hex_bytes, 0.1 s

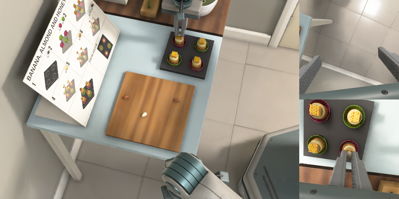R 86 1225 889, 0 100 0, -97 0 26, 12. L 54 1047 228, 0 100 0, 27 0 -96, 128. Base. Camera 1307, -2 89 45, 100 2 0

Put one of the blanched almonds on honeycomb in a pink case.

7F87FD811800800800EDE800800800800800800000800800800
